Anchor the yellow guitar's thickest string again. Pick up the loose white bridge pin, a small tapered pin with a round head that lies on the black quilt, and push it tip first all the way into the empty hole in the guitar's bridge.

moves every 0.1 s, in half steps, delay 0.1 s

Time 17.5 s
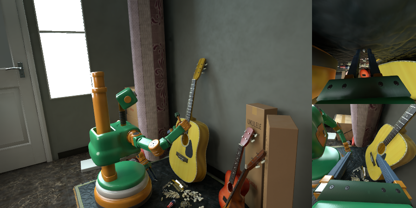C511 R523609564481544588597496523080e493611501 L485733623553574460560500580021e424653664

L508508497
L502504501
hold
hold
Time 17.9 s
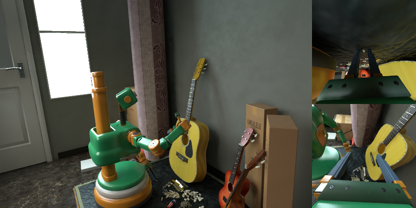C511 R523609564481544588597496523080e493611501 L485733623553574460560500580021e424653664

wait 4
L503502500
L503502500500500500494
L503504500
L503506500500500500495
L502506501
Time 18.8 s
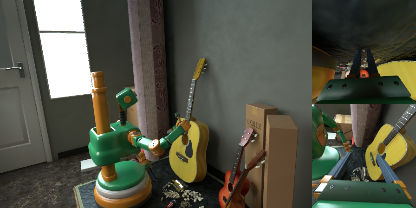C511 R523609564481544588597496523080e493611501 L486733622553575460560500580010e424653664

L502504501498500499497
hold
L500504500500500500497
L500498500
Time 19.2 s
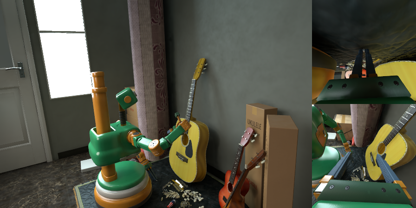C511 R523609564481544588597496523080e493611501 L486733622553574459560501580007e424653664

L502492501
L502484501
L502480501
L500484500
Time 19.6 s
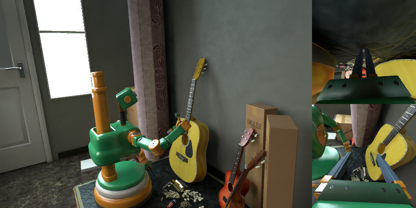C511 R523609564481544588597496523080e493611501 L486729623553575460560500580007e422652666

L500490500
hold
hold
hold
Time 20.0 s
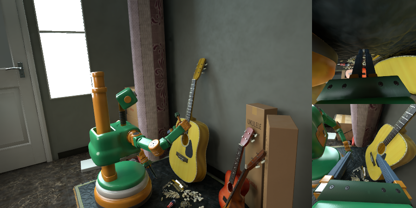C511 R523609564481544588597496523080e493611501 L486727623553574460560500580007e422651666

L506482500500496500500
L514460499499490502500
L527446500499480502500
L540440500500472503500
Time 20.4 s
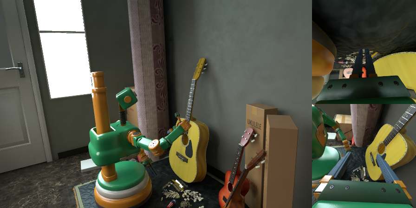C511 R523609564481544588597496523080e493611501 L489718623556575465551501586007e418651667

L546444502500466503500
L546450502500462503500
L544456504500462503500
L544458504500464503500
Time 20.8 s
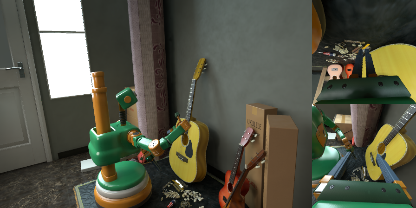C511 R523609564481544588597496523080e493611501 L498708623561577479530502595007e419655663

L543460503500464503500
L543460503500464503500
L543460503502464501500
L543460503502464501500
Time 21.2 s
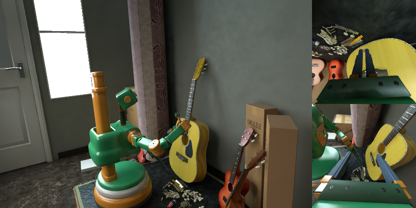C511 R523610564481544588597496523080e493611501 L508698624562579498499503600007e428659656

L541460504502464504500
L541460504502466504500
L543460505502466501500
L544460507502464501500
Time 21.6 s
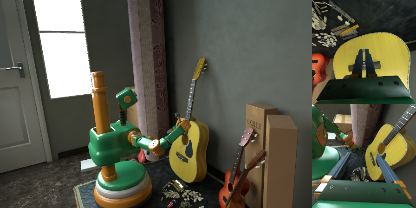C511 R523610564481544588597496523080e493611501 L516689625558581514473503596007e441659647

L544460507500466503500
L544464507502470501500
L543474511502476501500
L542484513500484500500
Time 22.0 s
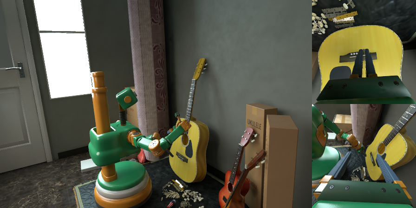C511 R523610564481544588597496523080e493611501 L526682627551582525454502589007e454653638

L536494513
L526502512501498498500
L515504507
hold
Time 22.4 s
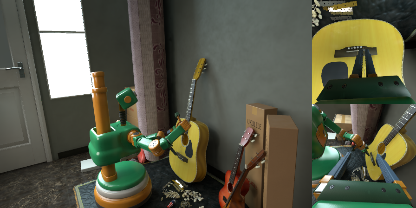C511 R523609564481544588597496523080e492611501 L530682629550582526452502588007e457650636

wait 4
L500500500
hold
hold
hold
L502508501
L503516500498500499500
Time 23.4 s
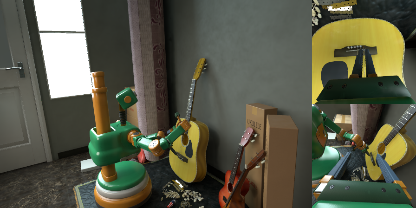C511 R523609564481544588597496523080e492611501 L530682629551582526452502588007e457650636

L503522500e502496504
L504524501498498499500
L503522503
L502520501
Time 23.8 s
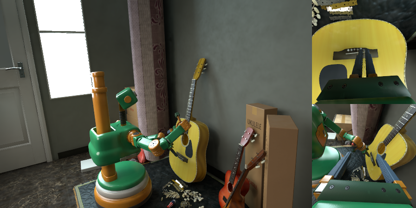C511 R523610564481544588597496523080e492611501 L531686630551582526451503587007e457651637

L501514498
L501510498
hold
hold
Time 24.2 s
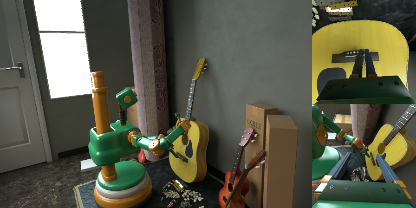C511 R523609564481544588597496523080e492611501 L532688630551582526451503587007e456651636

L500502500
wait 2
L502504501
L503504503
L503504503
hold
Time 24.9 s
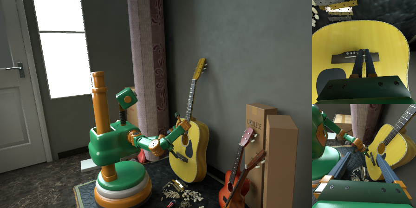C511 R523609564481544588597496523080e492611501 L532689630551582526451503587007e456651636

L503504503
L504504501
L504502501498498499500
L506502502
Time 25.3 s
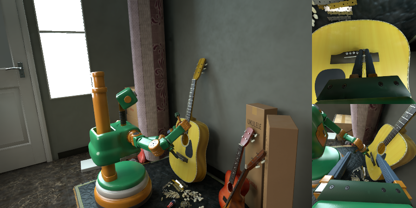C511 R523609564481544588597496523080e492611501 L533689630551582526451503587007e457651636

L505502504500500500500
L503502503
L504502501
L506502502
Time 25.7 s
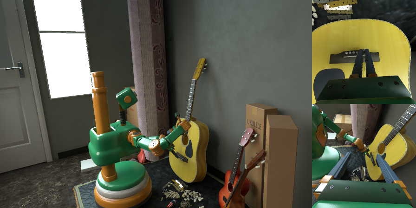C511 R523609564481544588597496523080e492611501 L534690631551582526451503587007e457650636

L505502504
L503502503
L500502500
hold
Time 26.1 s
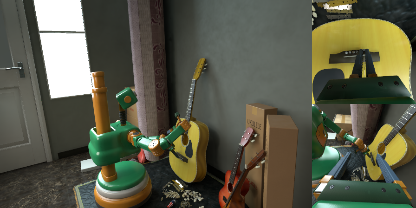C511 R523609564481544588597496523080e492611501 L534690631551582526451503587007e457650636

hold
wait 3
L500502500500500500506
hold
hold
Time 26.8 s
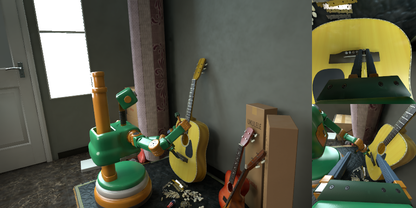C511 R523609564481544588597496523080e492611501 L534690631551582526451503587013e457650636

L500500500
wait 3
L494500498
L488500495
L487500494
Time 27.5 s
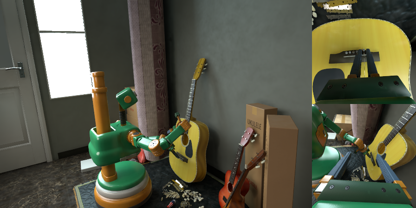C511 R523609564481544588597496523080e492611501 L533689630551582526451503587013e457651636

L488500495
L489500498503504500500
L489504501503508500487
L496504502503506500500
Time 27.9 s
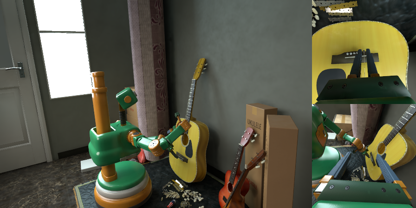C511 R523609564481544588597496523080e492611501 L530689630552581525453502588012e455652637

L502504504
L506502502
L506502502
L506504502
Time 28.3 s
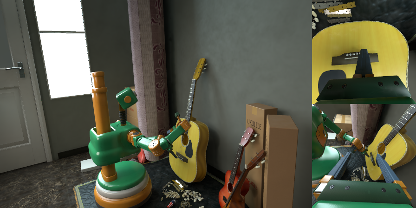C511 R523609564481544588597496523080e492611501 L531689630552581526454501589000e455652637

L505504504
L509504505
L510504506
L510504506
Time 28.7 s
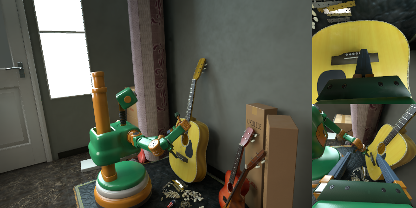C511 R523609564481544588597496523080e492611501 L532690631552582526454501589000e456651637

L509506505
L510506506
L512506508
L513508506
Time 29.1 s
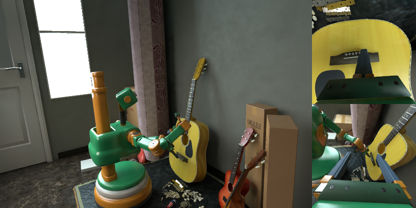C511 R523609564481544588597495523080e492611501 L533690631552582525454501589000e457651637

L513508506
hold
L508506507
hold
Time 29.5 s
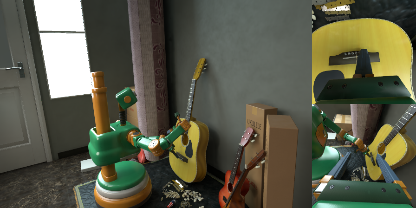C511 R523609564481544588597495523080e493611501 L534690632552582525454501589000e457650636

hold
L497502500
L484492494501500498523
L468476485
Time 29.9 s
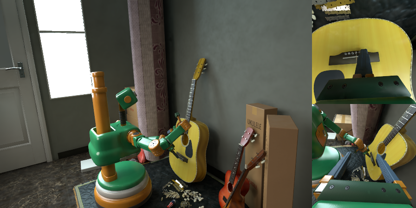C511 R523610564481544588597496523080e493611501 L533690631552582525454501589000e456651637

L459460480498500499540
L456452480500500500531
L460452482500500500531
L468460485
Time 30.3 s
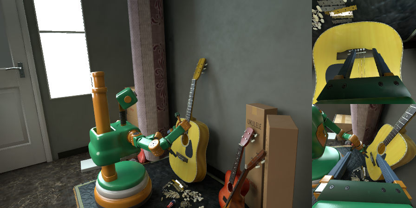C511 R523609564481544588597496523080e492611501 L524680627553581525455502589071e454653638

L472468489502498501509
L480476493
L487484494
L493492496
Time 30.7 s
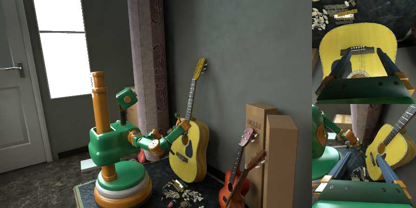C511 R523609564481544588597496523080e492611501 L520674625552581526454501589080e455652638

hold
hold
hold
hold
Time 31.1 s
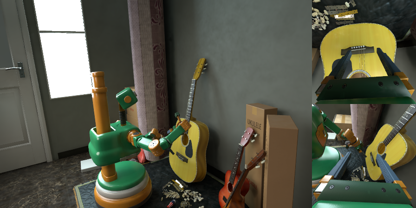C511 R523609564481544588597496523080e492611501 L519673625552581526454501589080e455652637

hold
hold
hold
hold
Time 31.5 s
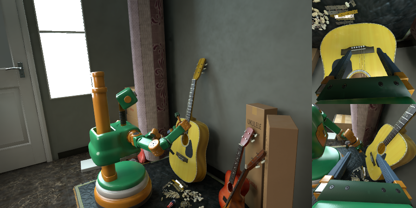C511 R523609564481544588597496523080e492611501 L519673625552581526454501589080e455652637

hold
hold
hold
hold
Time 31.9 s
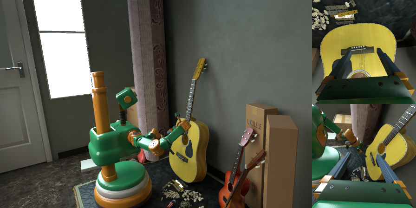C511 R523609564481544588597496523080e492611501 L519673625552581526454501589080e455652637

done
